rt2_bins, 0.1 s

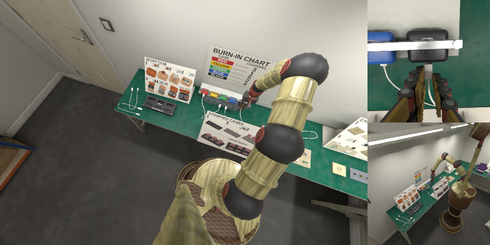R 647 -35 130, -1 0 -100, 1 -100 0, 11. Base. Camera 31 211 1093, 34 13 -93, 35 -94 0

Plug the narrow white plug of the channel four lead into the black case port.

0 130 128 128 128 128 128 243 128 128 128
